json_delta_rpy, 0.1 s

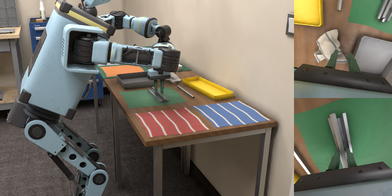R 458 -11 808, 0 0 -100, -100 -1 0, 21. L 568 220 875, 1 0 -100, -100 0 -1, 31. Base. Camera -102 -1614 1381, 28 90 -34, 95 -30 -1

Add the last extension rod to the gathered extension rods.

{"right": {"position": {"x": 0.0, "y": 0.0, "z": 4.7}, "grip": 0.23}}
